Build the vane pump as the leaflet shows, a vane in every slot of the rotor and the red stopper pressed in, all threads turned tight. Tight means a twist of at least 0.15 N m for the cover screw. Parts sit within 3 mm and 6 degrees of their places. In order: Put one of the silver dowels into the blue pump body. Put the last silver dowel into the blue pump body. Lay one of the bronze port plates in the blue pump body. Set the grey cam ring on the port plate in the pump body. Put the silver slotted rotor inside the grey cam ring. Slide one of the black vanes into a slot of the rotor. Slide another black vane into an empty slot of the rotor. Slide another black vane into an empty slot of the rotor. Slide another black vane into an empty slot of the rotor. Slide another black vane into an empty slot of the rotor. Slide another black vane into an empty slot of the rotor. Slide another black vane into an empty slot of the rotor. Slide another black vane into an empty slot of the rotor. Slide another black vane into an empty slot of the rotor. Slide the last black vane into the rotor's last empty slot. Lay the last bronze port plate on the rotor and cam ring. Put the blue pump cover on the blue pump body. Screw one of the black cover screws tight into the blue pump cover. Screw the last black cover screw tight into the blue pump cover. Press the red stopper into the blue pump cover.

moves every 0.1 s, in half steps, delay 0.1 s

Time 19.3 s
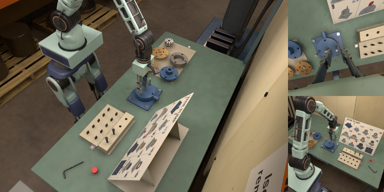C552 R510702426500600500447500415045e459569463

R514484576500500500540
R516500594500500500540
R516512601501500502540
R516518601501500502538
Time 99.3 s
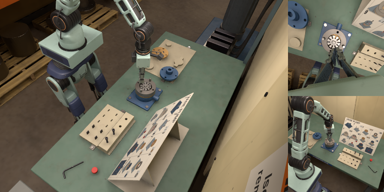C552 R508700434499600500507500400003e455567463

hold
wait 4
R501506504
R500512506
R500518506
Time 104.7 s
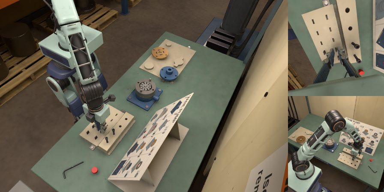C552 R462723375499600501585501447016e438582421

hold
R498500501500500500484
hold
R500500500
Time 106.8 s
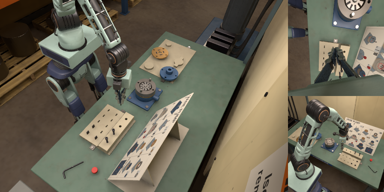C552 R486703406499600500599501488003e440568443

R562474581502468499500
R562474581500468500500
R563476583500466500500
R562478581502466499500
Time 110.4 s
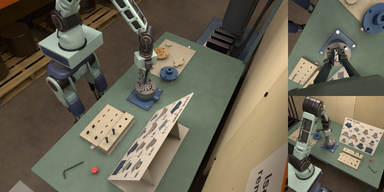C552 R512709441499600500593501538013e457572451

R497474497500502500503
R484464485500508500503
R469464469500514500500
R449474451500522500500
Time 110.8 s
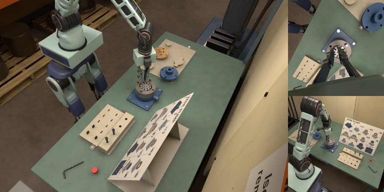C552 R509702437499600500595501533016e450568453

R435488435500528500500
R428498427500532500500
R426506427501534502500
R426510427501534502500
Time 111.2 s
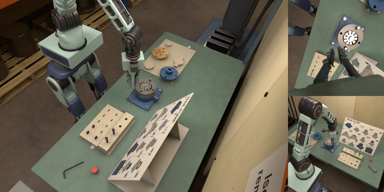C552 R496701425500600501599500513016e444566452

R428512427500532500500
R428512427498532501500
R426512427498532501500
R427512429500532500500
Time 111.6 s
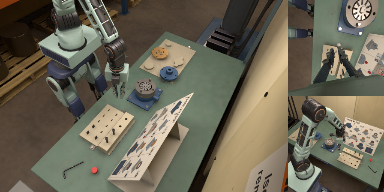C552 R478704407500600501599500485016e437566446

R426514427500532500500
R428516429499532503500
R428518429499532503500
R432524433498530501500
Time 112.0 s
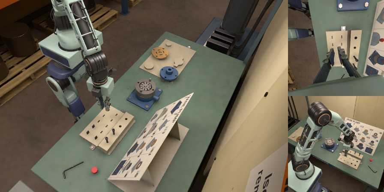C552 R462707392500600502592501461016e433569438

R439528440498526501500
R456536457498520501500
R473540474498512501500
R489532487498506501500
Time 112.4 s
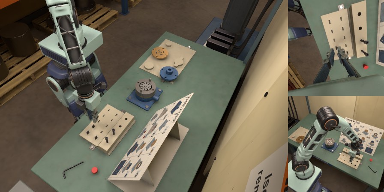C552 R452715382500600501585501448016e431574429

R497520497
R500510500
hold
hold
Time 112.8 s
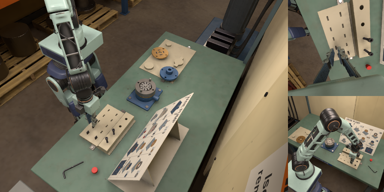C552 R451717381500600501585501447016e431575427

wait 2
R500510500
R500522500
R502528499
R502526499
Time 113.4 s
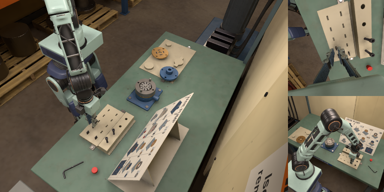C552 R451720381500600501585501447016e432577426

R500516500
hold
hold
R500500500500500500484
R500500500
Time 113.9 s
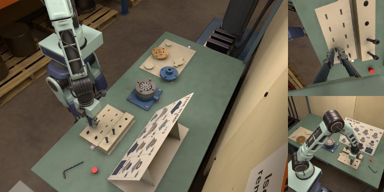C552 R451723381500600501585501447016e433579424

hold
hold
hold
hold
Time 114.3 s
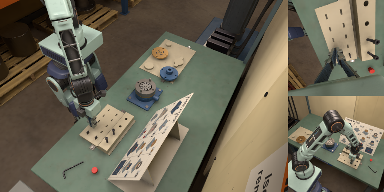C552 R451723381500600501585501447003e433579424

hold
hold
R500488500
R503474501500498500500
R515460511500494500500
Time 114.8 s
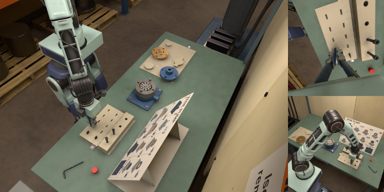C552 R451722381500600501585501447003e432577426

R531454527502488499500
R554452542500478500500e518470547
R571456552500470500500
R579464558501468502500
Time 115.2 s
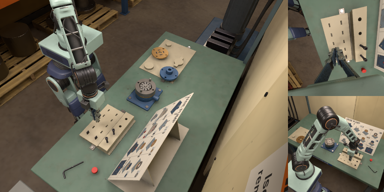C552 R458713386500600501590500456003e433572432

R580468560503468501500
R583472561502468499500
R580474560502468499500
R582472559502466499500
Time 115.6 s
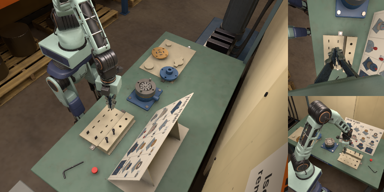C552 R475706399499600501598501479003e438568441

R584472560502466499500
R581474562500466500500
R581474562499466498500
R583474563501468497500
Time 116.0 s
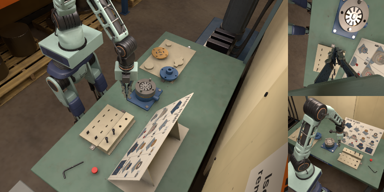C552 R495699414498600500600502508003e444567448

R581480562502468499500
R576490555502470499500
R565498548500474500500
R547512534499480498500
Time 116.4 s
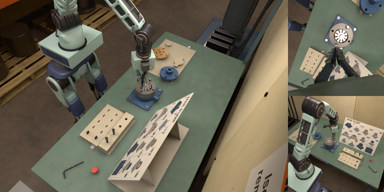C552 R512695426499600501595501530003e451569449

R529524521501488497500
R512526510
R503520503500498500500
R500512500
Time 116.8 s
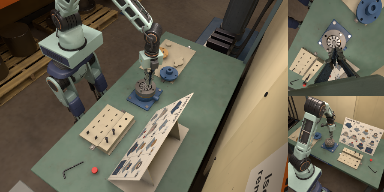C552 R518700430499600501593501538003e455572447

hold
hold
hold
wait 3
R495506498
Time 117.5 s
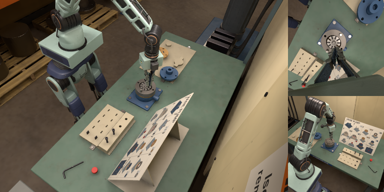C552 R518701430499600500593501538003e455572447

R492512496
R495518498500502500500
R499520498
R502522499
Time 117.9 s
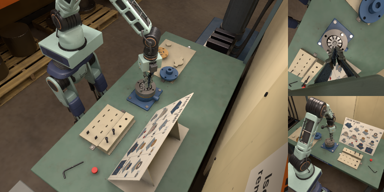C552 R517704430499600501593501537003e456573447

R500522500
R498520501
R500514500
R500508500
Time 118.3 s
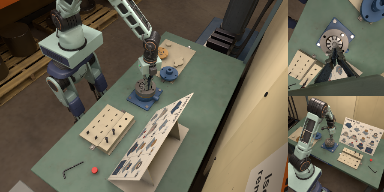C552 R517708430499600500593501537003e458575445

hold
hold
hold
R500498500500500500510
R500500500500500500507
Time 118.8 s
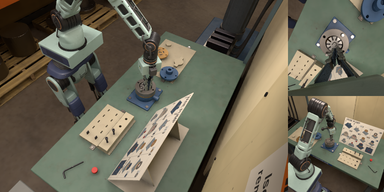C552 R517709430499600500593501537005e458575445

R500500500
hold
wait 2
R500486500
R497474497500500500503
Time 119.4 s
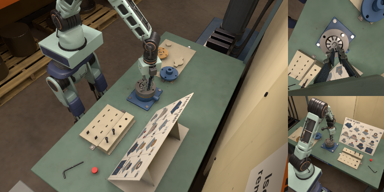C552 R517709430499600500593501537013e458575445

R485464482500506500500
R468464465500514500500
R447474445500524500500
R434488431500530500500
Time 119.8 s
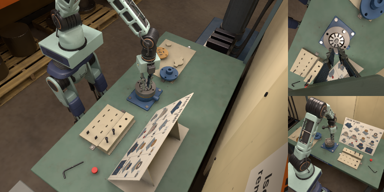C552 R512701425499600500595501530016e451571446

R428500422500532500500
R427506420500532500500
R428510422500532500500
R429512424500532500500
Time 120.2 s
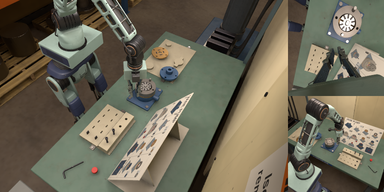C552 R498701410500600500600500510016e445569443

R428514422501532502500e483508478
R428512422501532502500
R426512423498532501500
R429512424498532501500
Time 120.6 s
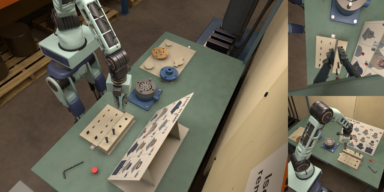C552 R483704394499600502599501485016e440571438

R430514426500532500500
R430520426500532500500
R433524429498530501500
R441528434498526501500
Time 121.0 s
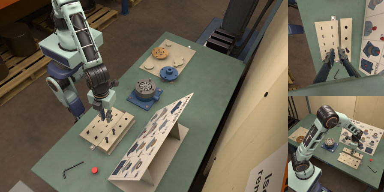C552 R465708375500600502591501459016e434576428

R458536452498520501500
R472540470498512501500
R487534488498506501500
R497522497
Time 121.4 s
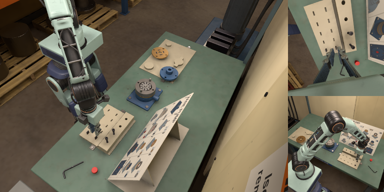C552 R457716366500600502585501447016e433582421

hold
hold
R500500500
hold
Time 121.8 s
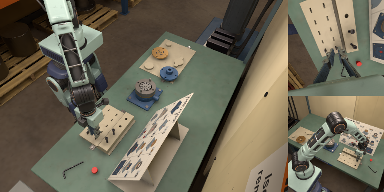C552 R457718366500600501585501447016e434582420

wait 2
R500508500
R500520500
R500528500
R500526500
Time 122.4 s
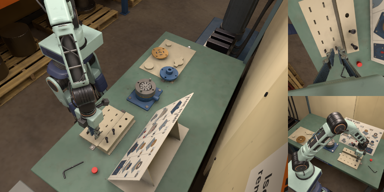C552 R456720366500600501585501447016e434583419

R500516500
hold
hold
R500500500500500500484
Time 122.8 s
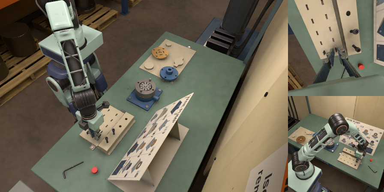C552 R457723366500600501585501447016e435586417

hold
hold
hold
hold
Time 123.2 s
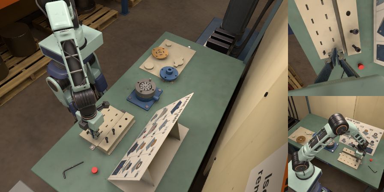C552 R457723366500600501585501447004e435586417

hold
hold
hold
R500486500
R503470503500502500500
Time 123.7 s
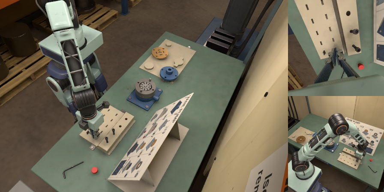C552 R456723366500600501585501447003e435585418

R514458514500510500500
R528454528500518500500
R540458543500528500500
R549466552502536499500
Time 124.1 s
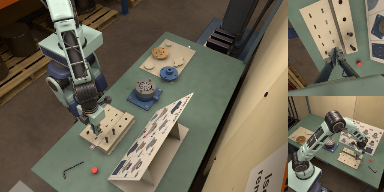C552 R459715369500600500581500441003e435580423

R553472557503538501500
R555478556503538501500
R553480557500538500500
R553480557500540500500
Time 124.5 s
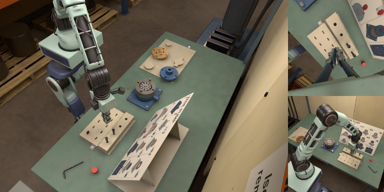C552 R472708382500600501558501419003e443573435

R553480557502540499500
R553482557502538499500
R555482556500538500500e528488545
R553482555500538500500e527490543
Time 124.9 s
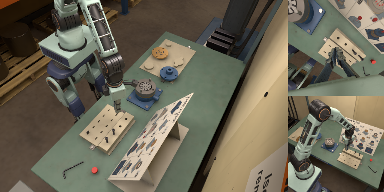C552 R482705393500600501535501406003e447571442

R553482557502538499500
R553482555502538499500
R553480557502538499500
R553480555500538500500
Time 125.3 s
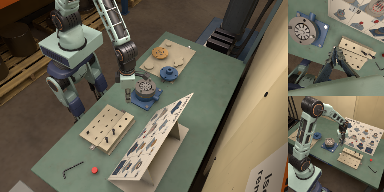C552 R495700407500600501504501400003e453569454

R553480557500540500500
R555482556500540500500
R555484554502538499500
R553488555502538499500
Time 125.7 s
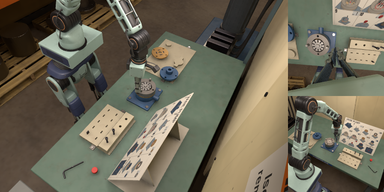C552 R506696417500600500478500403003e455568460

R547494551500534500500
R542502544500530500500
R532514533502522499500
R521526522501514497500
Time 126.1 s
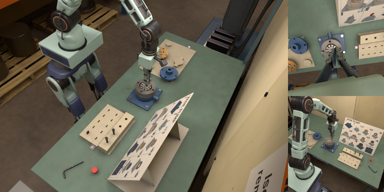C552 R516695428499600500453500412003e460569465

R511528511499508498500
R503522503
R499512498
hold
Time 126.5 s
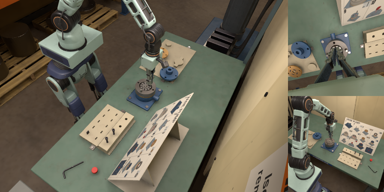C552 R519701431500600500447500415003e464571466

hold
hold
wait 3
R502506506
R503514507
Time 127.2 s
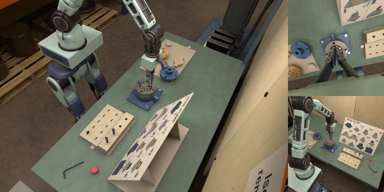C552 R519701431500600500447500415003e464571466

R504520505
R501522504
R500522500
R500522500
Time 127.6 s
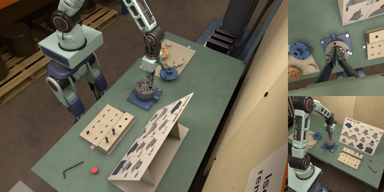C552 R519704432500600500447500415003e466573465

R500518500
R500514500
R500508500
hold
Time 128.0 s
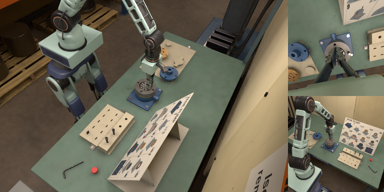C552 R519708432500600500447500415003e468575464

hold
hold
R500500500500500500510
R500500500500500500507
hold
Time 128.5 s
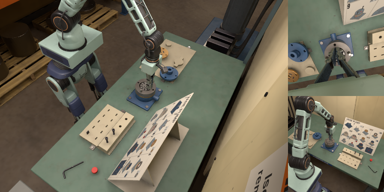C552 R519709432500600500447500415006e468575464

hold
hold
hold
R499486498
R497470497500498500500
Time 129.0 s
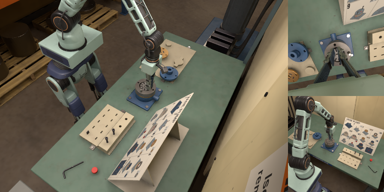C552 R519709432500600500447500415013e468574465

R484462487500490500503
R469464475500482500500
R454476464500472500500
R445486455501466502500
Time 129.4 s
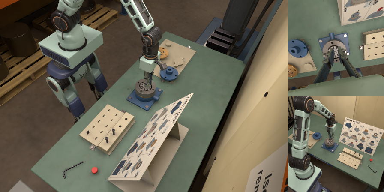C552 R515701428500600500456500410016e460570463

R439498450501464502500
R438504448500462500500
R438508448500462500500
R437508451500462500500
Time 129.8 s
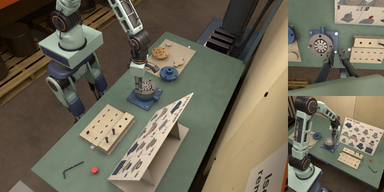C552 R502701418500600500483501402016e454568457

R438508448500462500500
R438508448499462503500
R438508448499462503500
R439508450500462500500
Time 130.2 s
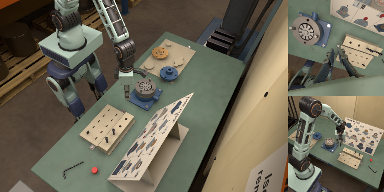C552 R490702408500600501508501400016e449568452

R436508449500462500500
R435510447498462501500
R439510450498462501500e479506474
R439508450500462500500
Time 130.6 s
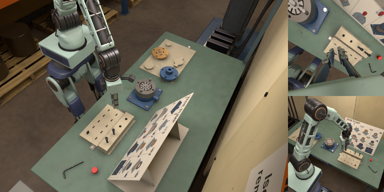C552 R474704396500600501539501408016e442569443

R438506448500462500500
R438508448498462501500
R439510450498462501500
R439512450498462501500
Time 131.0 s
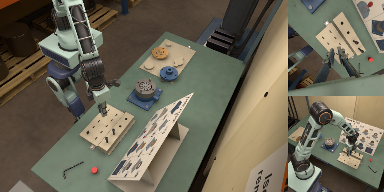C552 R461706385500600501564501423016e435571436

R441518452500464500500
R445526456501466502500
R459534464498474501500
R474540476498484501500
